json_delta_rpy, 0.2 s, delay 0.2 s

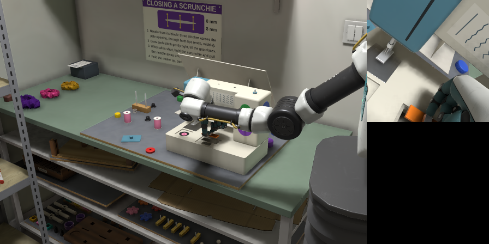R 521 -433 900, 0 3 -100, -28 -96 -3, 4, tips 18 32 106, 18 58 108, 6 43 72, -10 41 64, -21 39 58. Base. Camera 120 832 1570, 34 -84 -42, -93 -36 -2

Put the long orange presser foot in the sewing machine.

{"arm": {"position": {"x": -0.5, "y": 0.3, "z": -5.1}, "grip": 0.03}}
